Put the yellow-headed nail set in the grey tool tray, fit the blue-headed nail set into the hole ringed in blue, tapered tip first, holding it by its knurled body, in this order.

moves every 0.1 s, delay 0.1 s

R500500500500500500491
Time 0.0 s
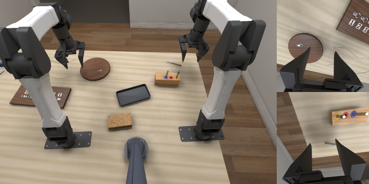C558 R565631376500600500400500495075 L416635368500600501400500495075

R497498498501502498500
R493495494504504495490
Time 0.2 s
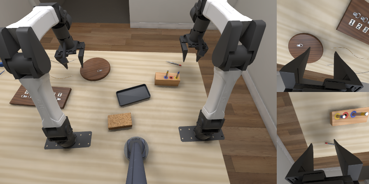C558 R564631376500600501400500495066 L416635368500600501400501495075

R489492490507507491500
R486489487511509489491
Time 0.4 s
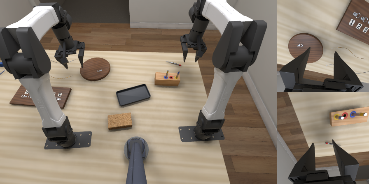C558 R563630375504600503400504498056 L416635368500600501400501495075

R484487486513510489500
R483486486515511490490
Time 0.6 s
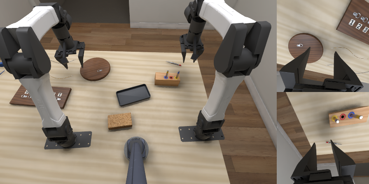C558 R560627372512599510401511505047 L416635368500600501400501495075

R482486487517511491500
R482486486518510492491
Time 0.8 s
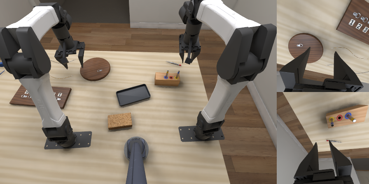C558 R557625369519596518402517513037 L416635368500600501400501495075

R481489486519509494500
R480493485520508496500
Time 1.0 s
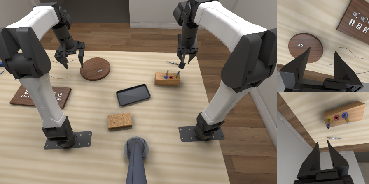C558 R553622367525593528404519521028 L416635368500600501400501495075

R476497484521507497500
R473500481521506498500
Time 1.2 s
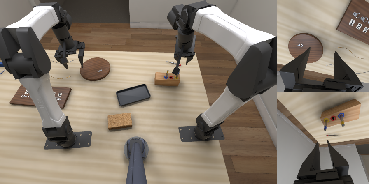C558 R549621364529588539406519529028 L416635368500600501400501495075

R469506477521504499500
R467513472522501500500
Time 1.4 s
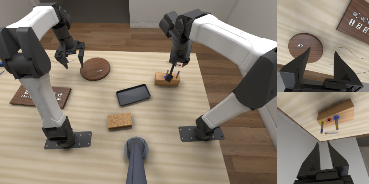C558 R544621360532581549407515534028 L416635368500600501400501495075

R468518472522499501500
R471520474521497501500
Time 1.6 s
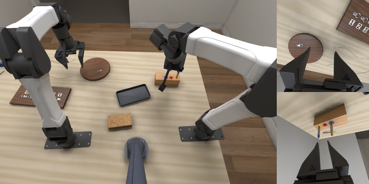C558 R537624354532574560407510536028 L416635368500600501400501495075

R478518482518498501500
R486515492514501501500
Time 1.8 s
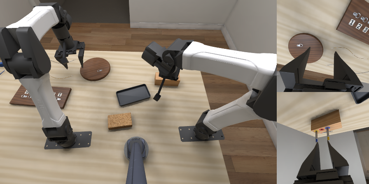C558 R532628350530566569407505536028 L416635368500600501400501495075

R493510500509503501500
R497506503505503500500
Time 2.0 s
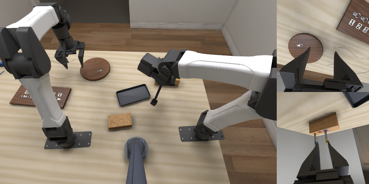C558 R530631348531560574407501537028 L416635368500600501400501495075

R499503503503502500500
hold
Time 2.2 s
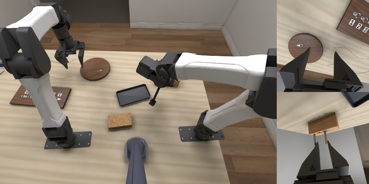C558 R530632349532558575408501539028 L416635368500600501400501495075

hold
R500501502
R502505510502500501500
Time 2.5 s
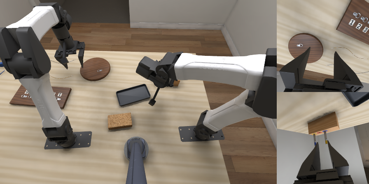C558 R530632349532558575408500539028 L416635368500600501400501495075

R503509518503499501500
R504511522504499501500
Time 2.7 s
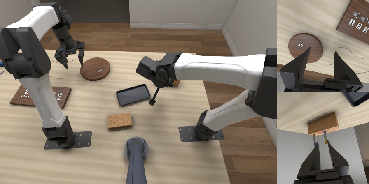C558 R530633350532557576408500539028 L416635368500600501400501495075

R505511521
R505511519
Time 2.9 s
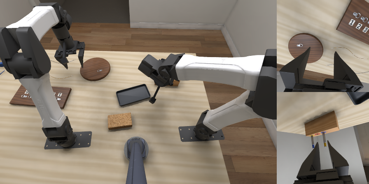C558 R531635356531555577408498539028 L416635368500600501400501495075

R504511516
R503510513
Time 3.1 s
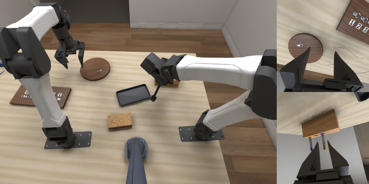C558 R532637358531555578408497539028 L416635368500600501400501495075

R504508511
hold
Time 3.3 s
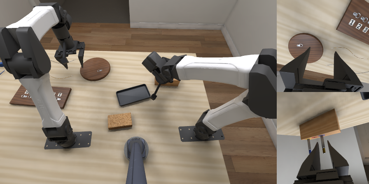C558 R532638361531555578408497539028 L416635368500600501400501495075

R501502503
hold
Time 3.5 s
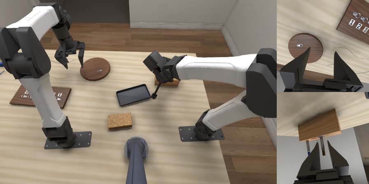C558 R533639362531555578408497539028 L416635368500600501400501495075

R500501500500499500472
hold
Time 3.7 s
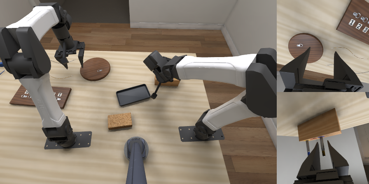C558 R533639363531554578408497539028 L416635368500600501400501495075

hold
R499500500500500501500
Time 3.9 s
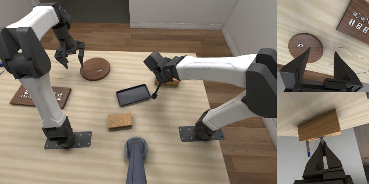C558 R533640363531554578408497538008 L416635368500600501400501495075

hold
hold
R499492500
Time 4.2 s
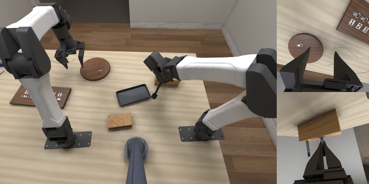C558 R533640363531554578408497538008 L416635368500600501400501495075

R499482500
R500471500
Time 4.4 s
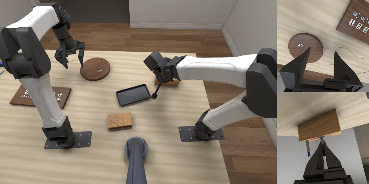C558 R533639363531554578408497538008 L416635368500600501400501495075

R499466500500500502500
R498469499500501507500
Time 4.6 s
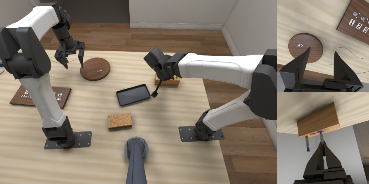C558 R533634363531554578408497538008 L416635368500600501400501495075

R496478497500502513500
R490489495497501518500
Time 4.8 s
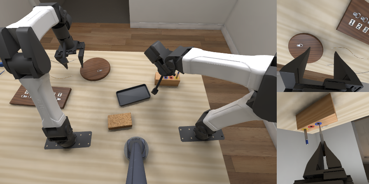C558 R533628363529555578408494538008 L416635368500600501400501495075

R484498493494500520500
R479505491491500520500
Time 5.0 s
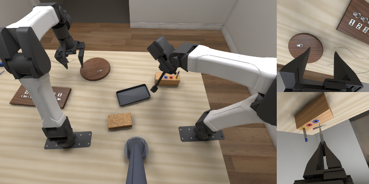C558 R531625362523559577409485539008 L416635368500600501400501495075

R478508489489501519500
R477509488487501518500
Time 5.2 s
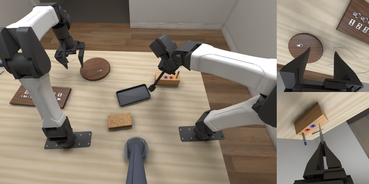C558 R528626360515566574412475540008 L416635368500600501400501495075

R477510488486501517500
R476510489485501516500
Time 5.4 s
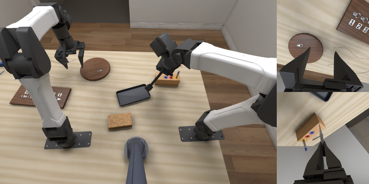C558 R523628358507573568415468543008 L416635368500600501400501495075

R476511489484502515500
R476511488483503515500
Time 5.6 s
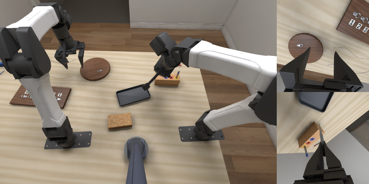C558 R519630356499579561419464546008 L416635368500600501400501495075

R477511488483504514500
R478510488482504513500
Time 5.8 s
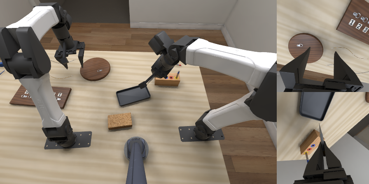C558 R514632354492585552423462552008 L416635368500600501400501495075

R478511488482504512500
R479510488481504511500
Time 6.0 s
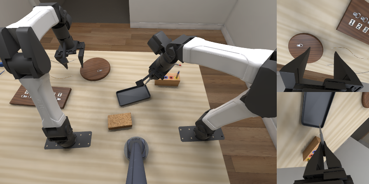C558 R510634352486590542428461558008 L416635368500600501400501495075

R479510489481505510500
R480510490481505509500
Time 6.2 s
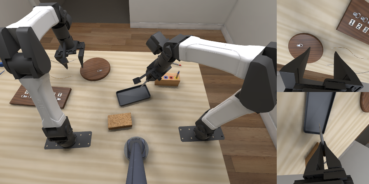C558 R506636349480593532432463564008 L416635368500600501400501495075

R480510490480505509500
R481509490480506508500
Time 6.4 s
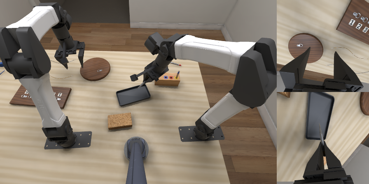C558 R502638347475595521437468570008 L416635368500600501400501495075

R483508490480506507500
R484508490480506506500
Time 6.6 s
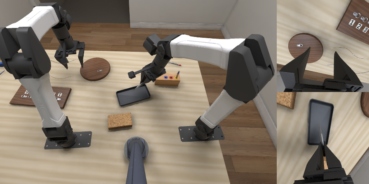C558 R499639345470595509441474576008 L416635368500600501400501495075

R485508491481506506500
R488508493484506504500
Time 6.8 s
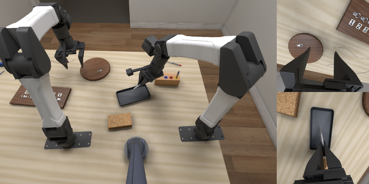C558 R496641344467594498444482581008 L416635368500600501400501495075

R493506495487505503500
R496504497491503502500
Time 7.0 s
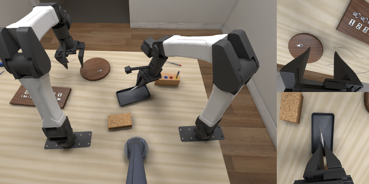C558 R493643342463592490448489585008 L416635368500600501400501495075

R498502498494502501500
hold
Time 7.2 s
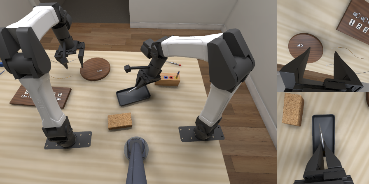C558 R492644342462591485450494587008 L416635368500600501400501495075

R499500500
hold
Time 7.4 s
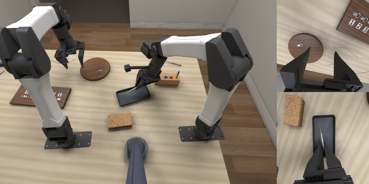C558 R492644341462591483451496587008 L416635368500600501400501495075

hold
R498512500
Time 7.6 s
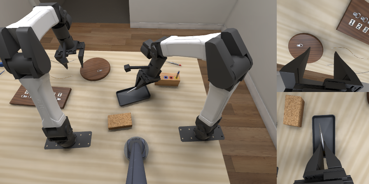C558 R492644342462591483451496587008 L416635368500600501400501495075

R497524501500500500500
R497529501501500501500
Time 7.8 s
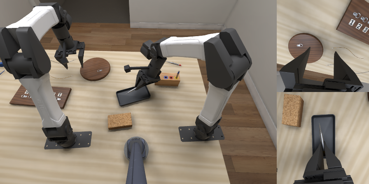C558 R492647342462591483451496587008 L416635368500600501400501495075

R497525501
R498519500
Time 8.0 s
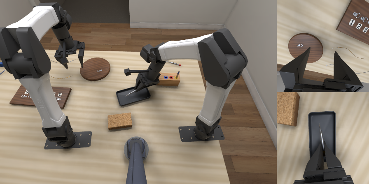C558 R491652342462591484451495587008 L416635368500600501400501495075

R499513499500500500520
hold
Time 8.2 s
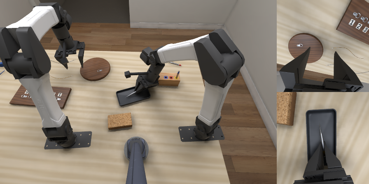C558 R491655342461591484451495587008 L416635368500600501400501495075

hold
hold
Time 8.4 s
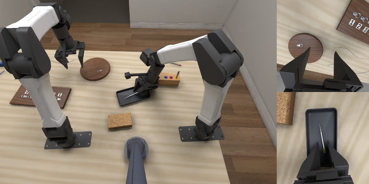C558 R491656342462591484451495587028 L416635368500600501400501495075

hold
hold
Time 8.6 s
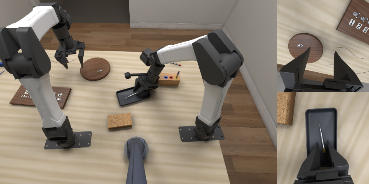C558 R491656342462591484451495587028 L416635368500600501400501495075

R500490500504499502500
R502478501508496503500
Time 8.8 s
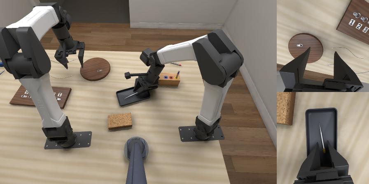C558 R491656342461591484450494587028 L416635368500600501400501495075

R509469503514494503500
R517467505517492501500
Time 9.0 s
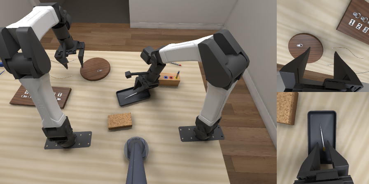C558 R492651342460591489448488585028 L416635368500600501400501495075

R527470507519490499500
R534474509519490495500
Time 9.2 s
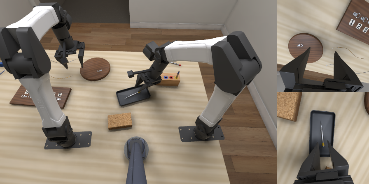C558 R495645343459591497444477580028 L416635368500600501400501495075

R540478512518490492500
R543480514517490490500
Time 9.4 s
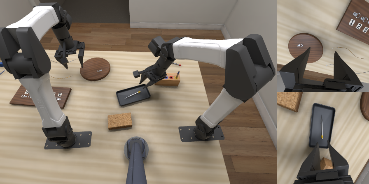C558 R502640345463593506438470573028 L416635368500600501400501495075

R545481514516490489500
R547481513515490488500
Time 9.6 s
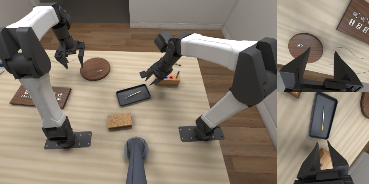C558 R510637348468594514431467565028 L416635368500600501400501495075

R546481512514490486500
R545481512513489484500
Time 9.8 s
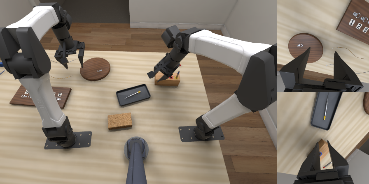C558 R519633350475594521425467557028 L416635368500600501400501495075

R545480513511489483500
R545480513508489483500
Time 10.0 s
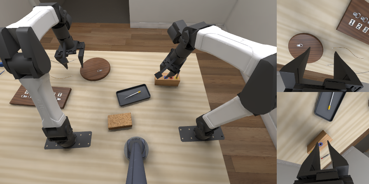C558 R527630353483595528418471549028 L416635368500600501400501495075

R543482512505489482500
R539487510502490483500
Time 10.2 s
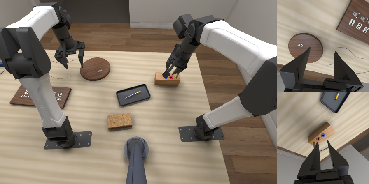C558 R536626355491595531412478542028 L416635368500600501400501495075

R527496506499491486500
R515503503497493490500
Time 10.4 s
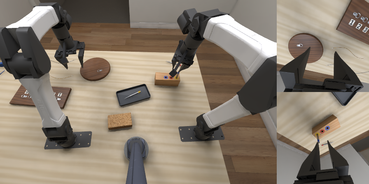C558 R542624357500595532407488536028 L416635368500600501400501495075

R507505501496495493500
R504505501497497496500
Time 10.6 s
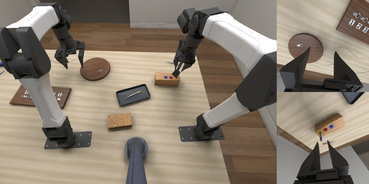C558 R545625357504595530405494532028 L416635368500600501400501495075

hold
hold
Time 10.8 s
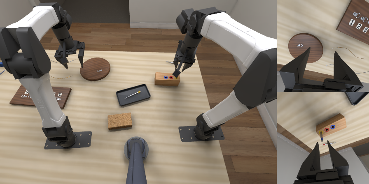C558 R545626358506596528405497530028 L416635368500600501400501495075

hold
R503512503500499498500
R506524507499498497500
